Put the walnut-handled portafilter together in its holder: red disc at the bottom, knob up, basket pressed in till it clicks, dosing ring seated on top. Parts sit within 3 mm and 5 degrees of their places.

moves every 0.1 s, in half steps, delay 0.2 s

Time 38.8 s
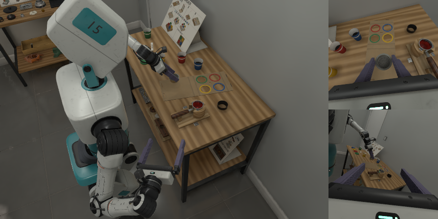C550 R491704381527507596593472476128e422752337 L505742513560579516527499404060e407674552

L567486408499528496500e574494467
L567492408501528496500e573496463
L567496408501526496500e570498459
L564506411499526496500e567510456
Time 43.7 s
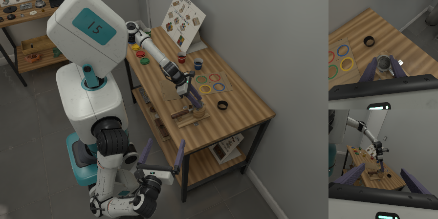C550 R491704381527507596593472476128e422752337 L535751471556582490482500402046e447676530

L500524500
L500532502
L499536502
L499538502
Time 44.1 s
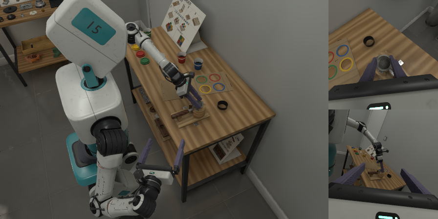C550 R491704381527507596593471476128e422752337 L535753470557581490482500402046e447677530

L500534502
L500520502
L500504502
L500488500
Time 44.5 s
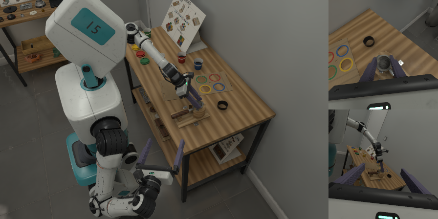C550 R490704381527507596593471476128e422752337 L535753471558581489482500402046e447678530

L500474500
L500476500
hold
hold
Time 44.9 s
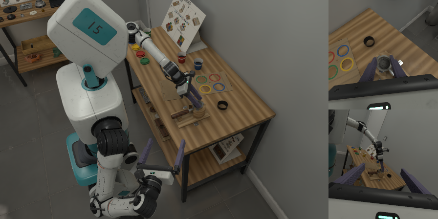C550 R491704381527507596593472476128e422752337 L535750470556582490482500402046e447676530

L511494503500496498532
L527486508499492496500e511490487
L547484513500488494500
L563486519500482492500
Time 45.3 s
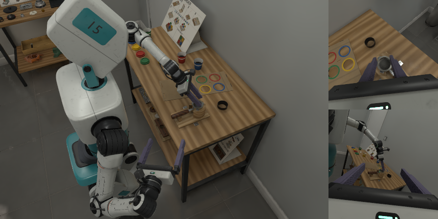C550 R491704381527507596593472476128e422752337 L535749471556582490482500402046e447675530

L574504524499478490500
L581522527499476490500
L581536525501476489500
L571542521501478487500
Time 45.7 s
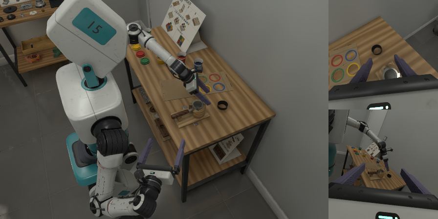C550 R491704381527507596593472476128e422752337 L549747475562578498496500400078e452676524

L552534516499484490500
L532522512500488494500
L516510506
hold
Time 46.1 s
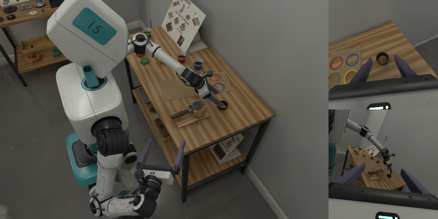C550 R491704381527507596593472476128e422752337 L564754480567574508512500401078e459685515

hold
hold
L511518503
L522536507e507516480
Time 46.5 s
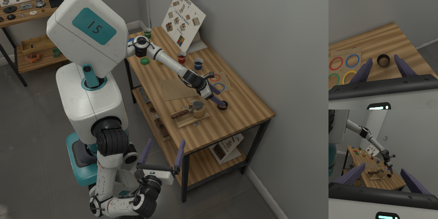C550 R491704381527507596593472476128e422752337 L566756481568573510514500401078e460686513

L526548506
L524548506
L513546503
L504534501
